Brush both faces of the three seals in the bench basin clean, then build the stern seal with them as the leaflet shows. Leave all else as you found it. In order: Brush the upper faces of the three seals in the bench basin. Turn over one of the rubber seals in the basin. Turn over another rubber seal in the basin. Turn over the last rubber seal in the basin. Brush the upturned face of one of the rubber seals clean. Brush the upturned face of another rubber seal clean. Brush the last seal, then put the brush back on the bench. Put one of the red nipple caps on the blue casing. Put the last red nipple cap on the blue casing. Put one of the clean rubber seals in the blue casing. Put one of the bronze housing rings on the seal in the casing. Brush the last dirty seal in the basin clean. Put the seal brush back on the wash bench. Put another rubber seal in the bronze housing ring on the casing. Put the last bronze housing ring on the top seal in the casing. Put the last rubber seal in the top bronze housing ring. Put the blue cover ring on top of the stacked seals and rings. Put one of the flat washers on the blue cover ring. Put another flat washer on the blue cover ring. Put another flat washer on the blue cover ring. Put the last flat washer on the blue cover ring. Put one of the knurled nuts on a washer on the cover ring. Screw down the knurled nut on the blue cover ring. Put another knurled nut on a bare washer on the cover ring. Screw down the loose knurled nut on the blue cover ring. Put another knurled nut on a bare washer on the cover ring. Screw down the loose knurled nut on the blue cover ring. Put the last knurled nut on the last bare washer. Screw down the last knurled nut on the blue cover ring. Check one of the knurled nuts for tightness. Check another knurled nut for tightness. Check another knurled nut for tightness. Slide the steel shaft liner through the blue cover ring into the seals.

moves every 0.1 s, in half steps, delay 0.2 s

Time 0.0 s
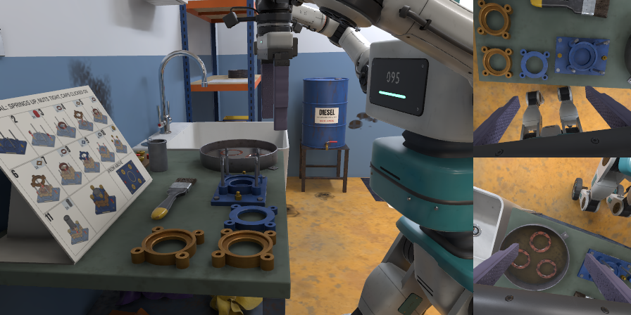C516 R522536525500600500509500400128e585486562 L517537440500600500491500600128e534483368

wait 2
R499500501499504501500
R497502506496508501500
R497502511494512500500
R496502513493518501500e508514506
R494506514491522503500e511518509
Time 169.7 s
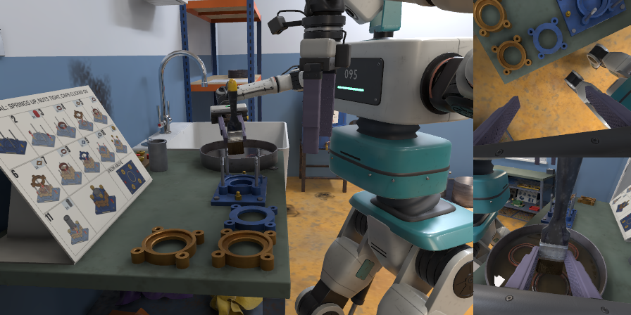C516 R498569542514543411401502486050e560526605 L534542411500600500539500592128e573489348

R410502493499498501500
R407504496504500490500
R476500504505502485500
R555500517506504486500
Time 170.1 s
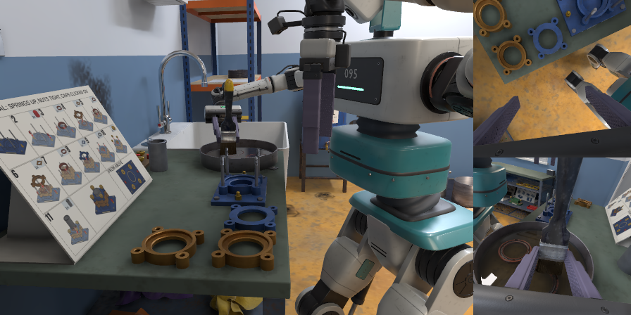C516 R488569541514541410401498484050e555525604 L534542411500600500539500592128e573488348

R597500526501502499500
R596502524498498510500
R524500507495498515500
R446500493497498514500
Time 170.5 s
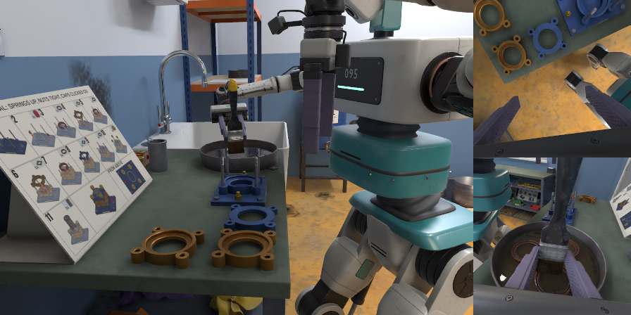C516 R499569545514543411401502486050e560526605 L534542411500600500539500592128e573488348

R403502486501498501500
R407504484504500490500
R477500494505502485500
R554500509503504486500
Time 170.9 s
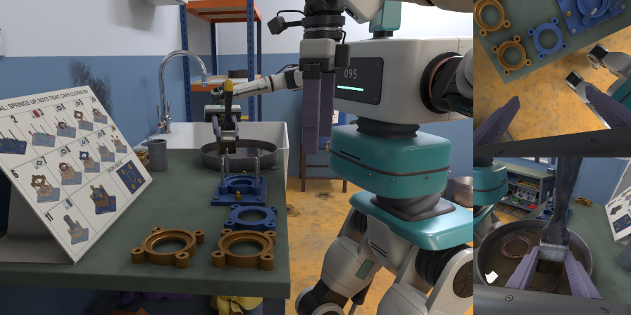C516 R490569544513542410401496484050e555524604 L534542411500600500539500592128e573488348

R599500519500502497500
R596502516498500510500e612538509
R525500503497498517500
R448500492497498514500
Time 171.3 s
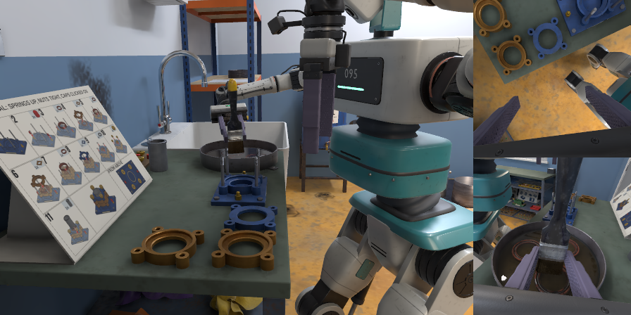C516 R499569546514543411401503486050e559525605 L534542411500600500539500592128e573488348

R403502486500498500500
R407504487503500489500
R479500498505502485500
R556500512504504487500
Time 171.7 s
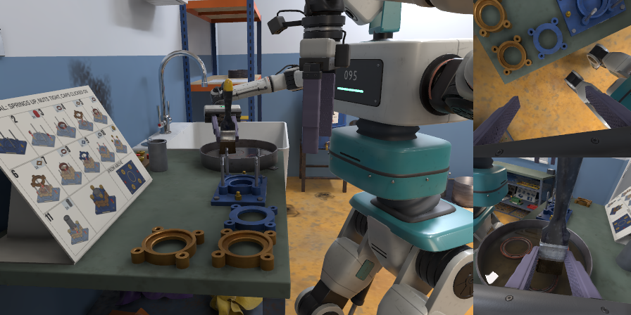C516 R490569544513542410401497484050e554525604 L534542411500600500539500592128e573489349

R597500520501502499500e606540515
R596502519498500510500e607538508
R525500503495498515500e540516501
R448500492497498514500e456494498
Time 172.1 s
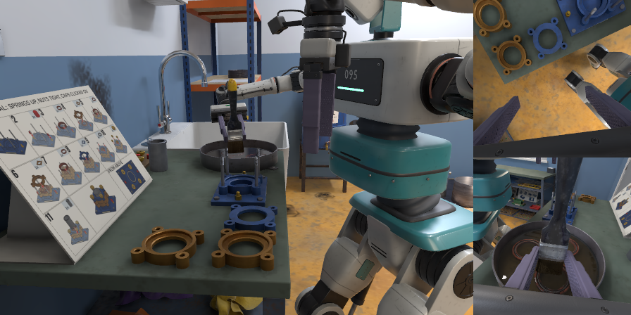C516 R496569546514543411401504486050e560527605 L534542411500600500539500592128e573489349

R404502484500498503500
R408504486504500490500
R479500495505502485500
R555500508503504486500
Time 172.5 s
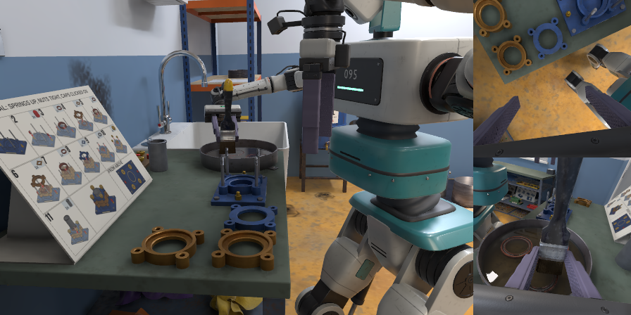C516 R487569544514542410401498484050e555526604 L534542411500600500539500592128e573489348

R597500517500502497500
R596502516498500510500
R525500503497498517500
R451500492497496514500
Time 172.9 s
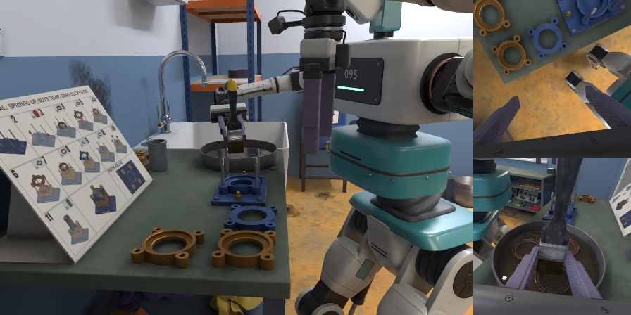C516 R498569546514543411401503486050e560527605 L534542411500600500539500592128e573489348

R411502486499498501500
R413504487503502492500
R448500492504502493500
R483502497
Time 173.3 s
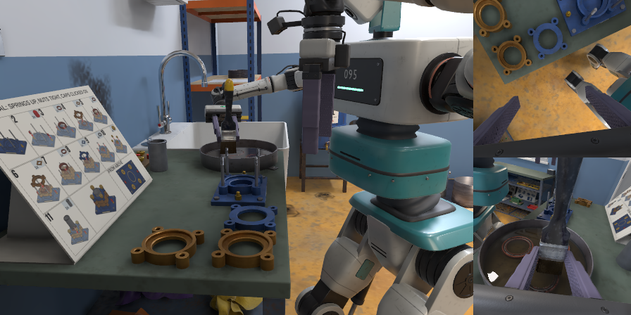C516 R488569545513541410401498484050e555525604 L534542411500600500539500592128e573489348

R497502500
hold
R500502503
R501500521500500500500
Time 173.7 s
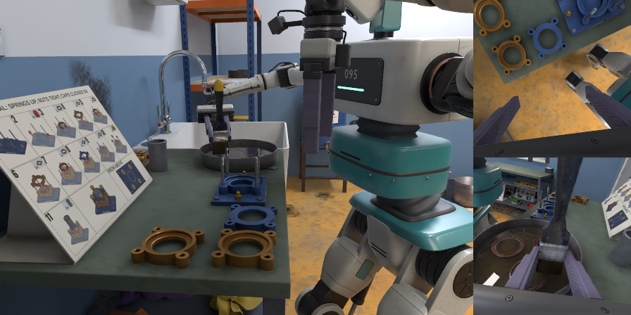C516 R484569544514543411401500485050e547522603 L534542411500600500539500592128e573489348

R506498538
R533498532502500493500
R565500518502500487500
R589502514500500497500
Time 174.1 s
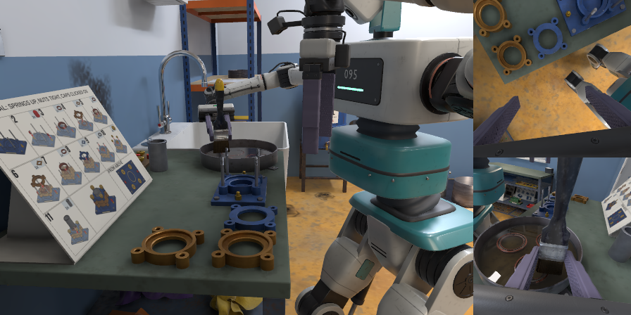C516 R484569548513543411401500485050e548522603 L534542411500600500539500592128e573489348

R590504516498500510500e599536507
R524500505495498515500e537520501
R446500493498496513500e453492498
R400502485501498501500
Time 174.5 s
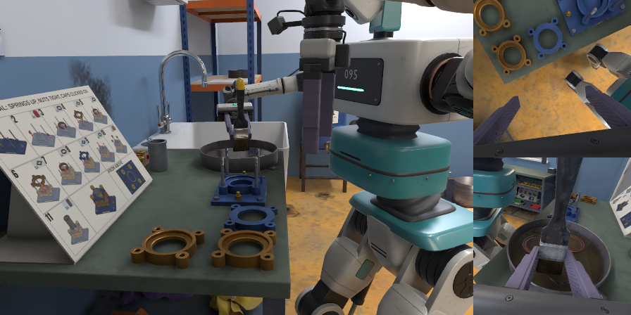C516 R502569552512542410401499486050e566528605 L534542411500600500539500592128e573489348

R404504487504502490500
R476500498505502485500
R554500509503502486500
R599502519500502497500
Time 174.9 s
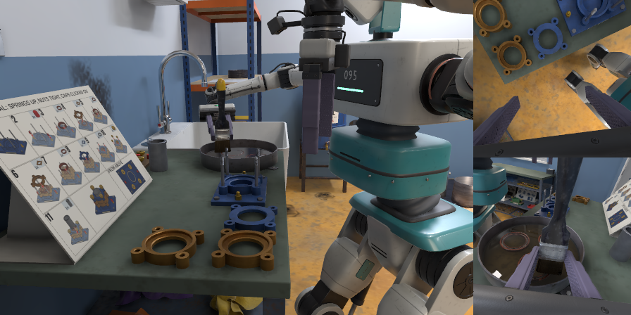C516 R484569550515542411401501484050e548523603 L534542411500600500539500592128e573489349

R596504519498500510500
R524500505497498517500
R448500492497498514500
R404502484501498501500
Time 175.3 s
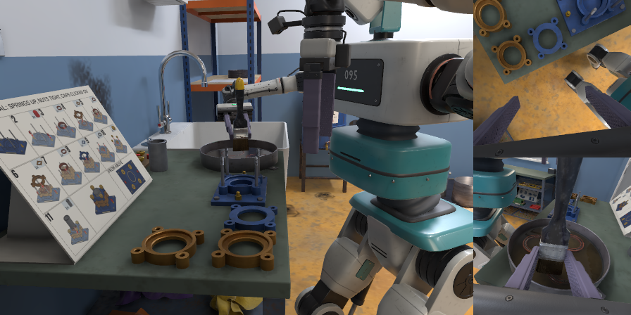C516 R500569553513543410401501486050e565528605 L534542411500600500539500592128e573489349

R407504484504500490500
R479500495505502485500
R555500511503504486500
R599502519500502497500e607534516
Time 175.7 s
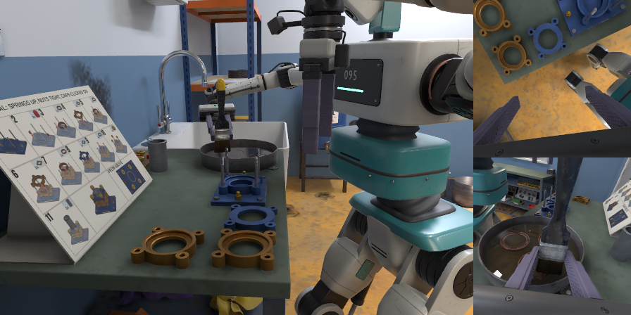C516 R484569550515542411401501484050e548523603 L534542411500600500539500592128e573489349

R597504517498500510500
R525500503497498517500
R449500491497498514500
R404502484500498503500
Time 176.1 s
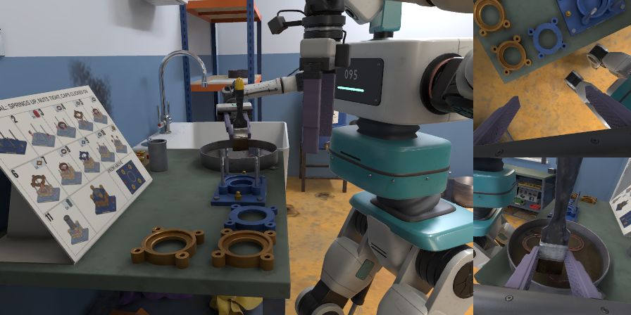C516 R501569553512542410401499486050e565528605 L534542411500600500539500592128e573489349

R408504486504500490500
R479500495505502485500
R555500508503504486500
R599500516500502497500
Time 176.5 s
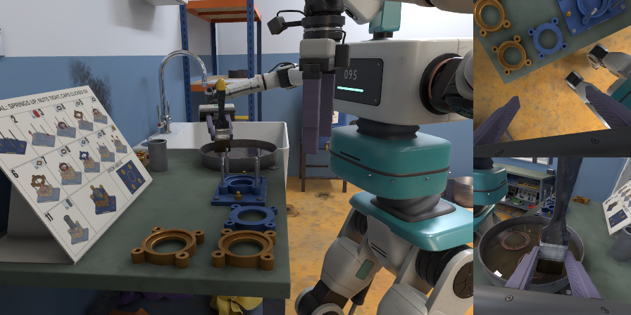C516 R484569550515542411401501484050e548523603 L534542411500600500539500592128e573489349

R597504517498498510500
R527500508498498516500
R449500499498498513500
R404502493500498503500
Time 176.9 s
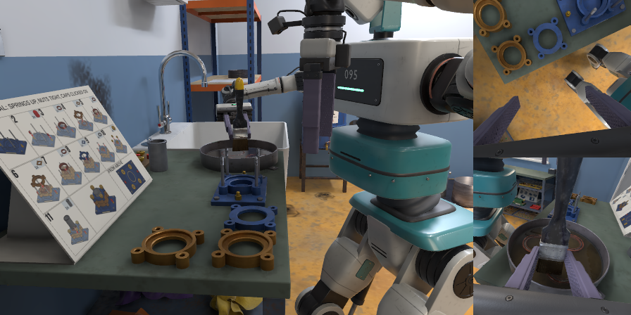C516 R500569553513542410401500486050e565527605 L534542411500600500539500592128e573489349

R407504493503500492500
R477502502505502485500
R553500518505504485500
R593500527501502499500e600534517
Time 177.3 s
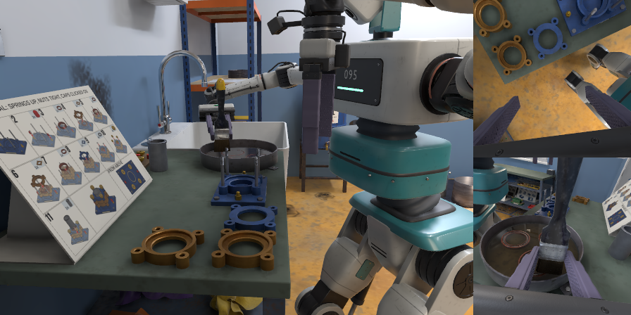C516 R484569552515542410401501484050e547522603 L534542411500600500539500592128e573489349

R587502524500500511500
R524502507498498516500
R455500494497498514500
R417500486499498501500
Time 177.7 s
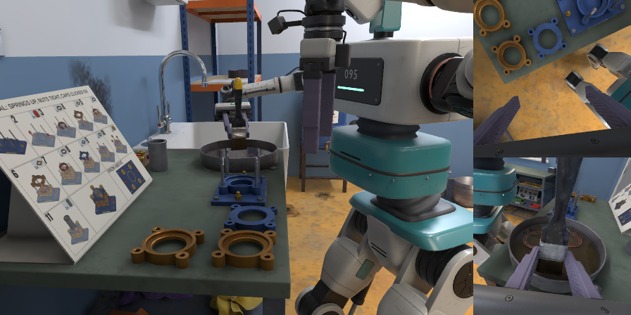C516 R500569557512543411401499486050e563527605 L534542411500600500539500592128e573489349

R418502487503500489500
R479502495505502485500
R548500507503502486500
R587500516501502499500
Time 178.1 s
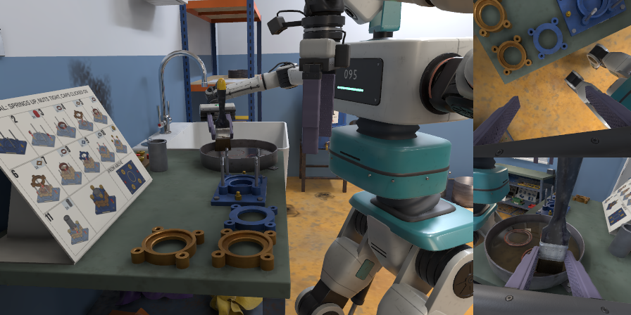C516 R484569554515542411401501484050e548522603 L534542411500600500539500592128e573489348

R585502516498500510500
R523502503497498514500
R453500492497498514500
R414502486500498503500
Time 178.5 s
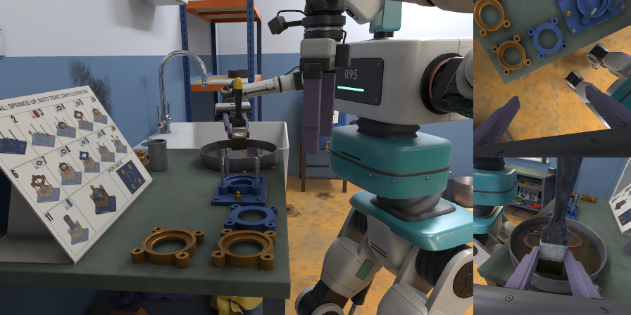C516 R500569557512543410401499486050e563526605 L534542411500600500539500592128e573489348

R418502487503500489500
R480502497505502485500
R548500507503504486500
R586500514501502499500
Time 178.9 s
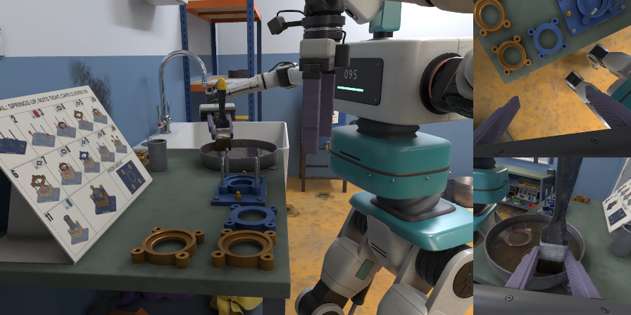C516 R485569554515542411401501484050e547522603 L534542411500600500539500592128e573489348

R585502516498500510500e599532510
R524502505497498514500e538520502
R453500492497498514500
R414500486500498503500
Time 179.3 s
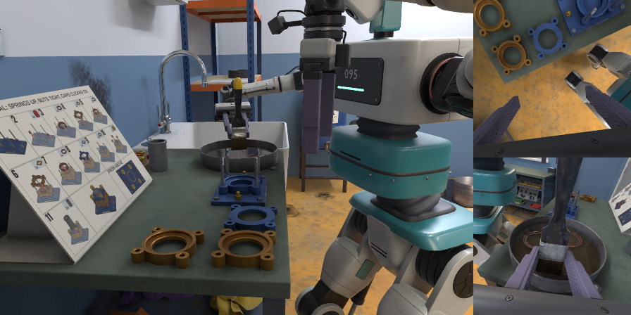C516 R499569557513543411401501486050e563526605 L534542411500600500539500592128e573489348

R418502487503500489500
R480502497505502485500
R549500508503502486500
R587500516500502497500
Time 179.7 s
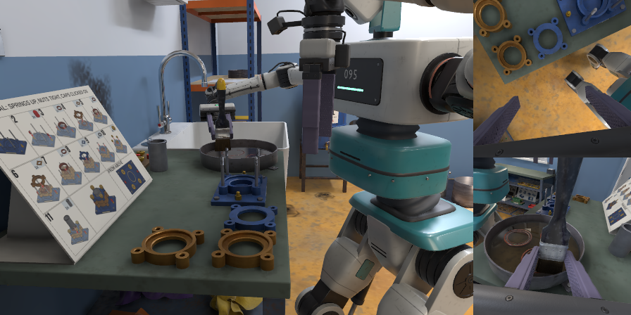C516 R484569554515542411401501484050e547522603 L534542411500600500539500592128e573489348

R583502514498500510500e599536510
R523502503498498516500
R456500492497498514500
R417502486499498501500
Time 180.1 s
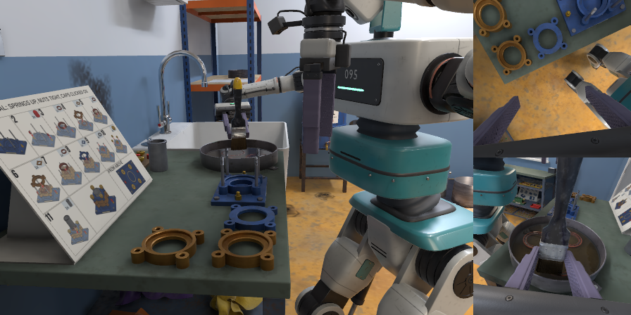C516 R499569557512543411401499486050e563527605 L534542411500600500539500592128e573489348

R418502487502502490500
R480502497505502485500
R549500508506502486500
R586500514501502499500
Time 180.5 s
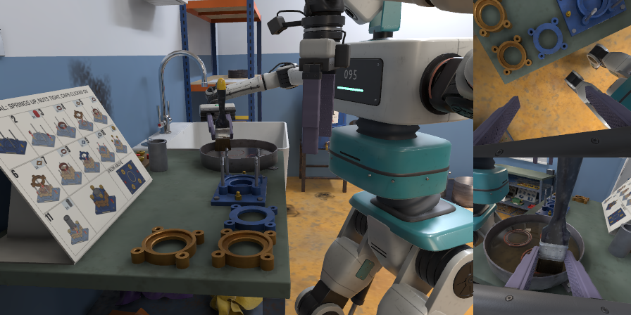C516 R485569554515542410401501484050e548523603 L534542411500600500539500592128e573489348

R583502514498500510500
R523502503495498515500
R455500494497498514500
R415500487499498501500
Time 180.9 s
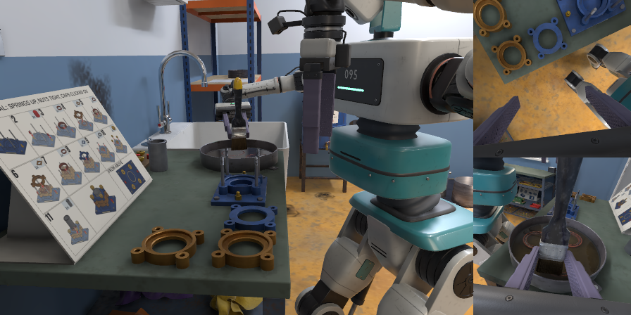C516 R500569557512543411401499486050e563527605 L534542411500600500539500592128e573489349

R418502487503500489500
R479502495505502485500
R548500507504502487500
R586500514501502499500
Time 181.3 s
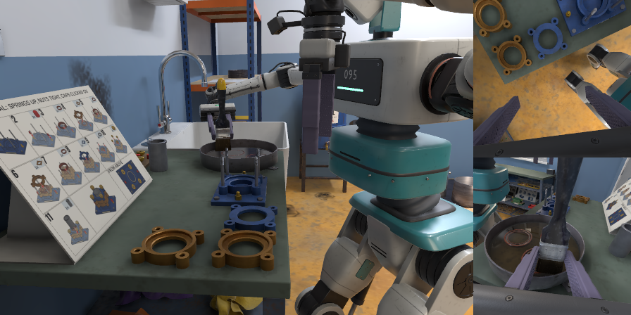C516 R485569554515542411401501484050e548522603 L534542411500600500539500592128e573489349

R585502516498500510500e599532510
R524502505497498514500e538518502
R461500494497498514500e468498498
R455500494498498510500
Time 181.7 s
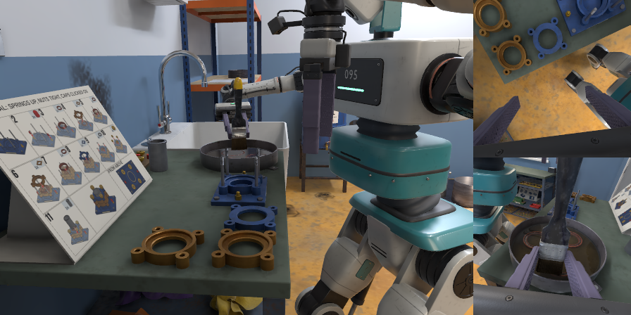C516 R500569557512543411401499486050e563527605 L534542411500600500539500592128e573489349

hold
hold
R500502500
R500496500
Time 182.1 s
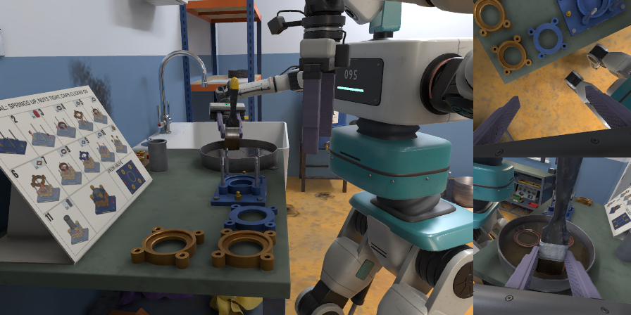C516 R493569555511542410401493485050e558526605 L534542411500600500539500592128e573489349

R499460499
R497424491506500500500
R488444462527500499500
R474482430547500497500
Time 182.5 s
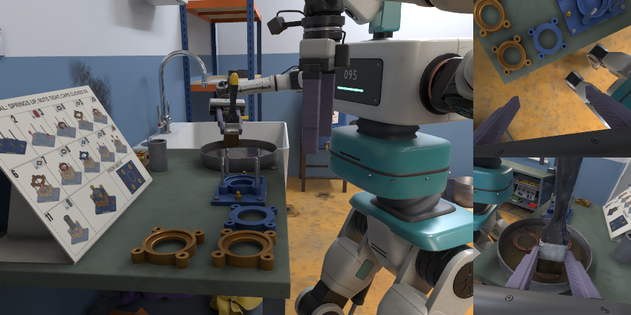C516 R493563555511543411401493485050e559526605 L534542411500600500539500592128e573489349

R468500417555500497500
R465504417557502498500
R466502419555504500500
R466502419554504501500
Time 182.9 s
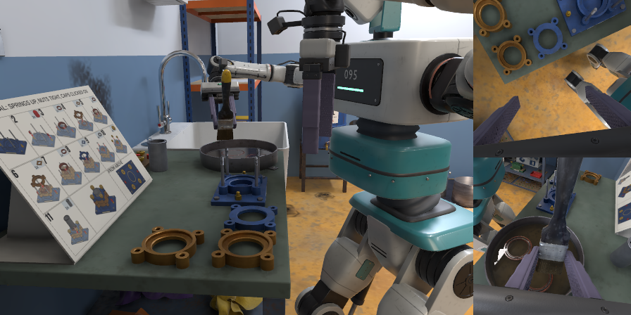C516 R487558540512572432401501484050e553523604 L534542411500600500539500592128e573489349

R465502417551504501500e386450446
R466502419551506501500e382442427
R465502420549506502500e387438409
R466502419545506504500e394442391
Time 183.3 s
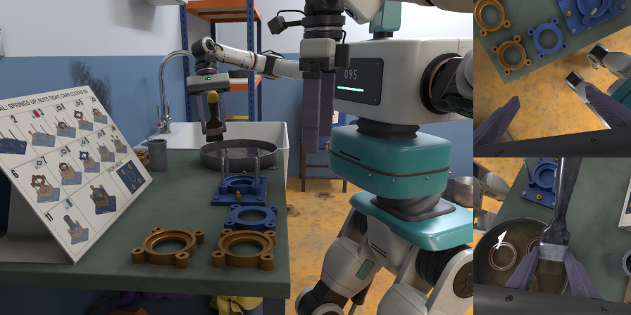C516 R480559524511592462401507488050e530513596 L534542411500600500539500592128e573488349

R466504419542508504500e406444374
R465510417541508505500
R465514417538508505500
R468520417535508505500
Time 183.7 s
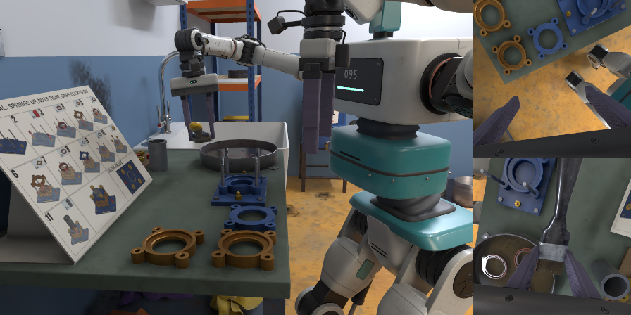C516 R472560504508600502400508497050e506500571 L534542411500600500539500592128e573488349

R469530419531508506500
R470542423527508508500
R473556432518510507500
R477568442513510507500
